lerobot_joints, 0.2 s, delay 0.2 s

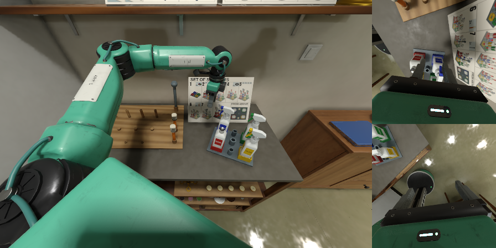R joints -8 130 25 112 131 -87 33, 451 -366 1293, 0 0 -100, 0 -100 0, 110. L joints 104 35 -100 90 -79 88 -33, 641 176 1112, 0 1 -100, 100 5 0, 44. Torso joints 695. Base. Head 29 46. Camera 125 39 1487, 61 34 -72, 49 -87 0
{"right_j1.pos": -8.5, "right_j2.pos": 129.6, "right_j3.pos": 25.1, "right_j4.pos": 111.8, "right_j5.pos": 131.1, "right_j6.pos": -86.6, "right_j7.pos": 32.5, "right_grip.pos": 100, "left_j1.pos": 103.9, "left_j2.pos": 34.7, "left_j3.pos": -100.4, "left_j4.pos": 89.7, "left_j5.pos": -79.0, "left_j6.pos": 87.7, "left_j7.pos": -33.4, "left_grip.pos": 40, "t1.pos": 695.1, "forward.pos": 0.0, "left.pos": 0.0, "turn_left.pos": 0.0, "pan.pos": 29.1, "tilt.pos": 45.8}

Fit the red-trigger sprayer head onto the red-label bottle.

{"right_j1.pos": -8.5, "right_j2.pos": 129.6, "right_j3.pos": 25.1, "right_j4.pos": 111.7, "right_j5.pos": 131.1, "right_j6.pos": -86.6, "right_j7.pos": 32.5, "right_grip.pos": 100, "left_j1.pos": 103.9, "left_j2.pos": 49.3, "left_j3.pos": -101.5, "left_j4.pos": 100.6, "left_j5.pos": -81.6, "left_j6.pos": 88.0, "left_j7.pos": -32.9, "left_grip.pos": 40, "t1.pos": 695.2, "forward.pos": 0.2, "left.pos": 0.0, "turn_left.pos": 0.0, "pan.pos": 29.0, "tilt.pos": 45.8}
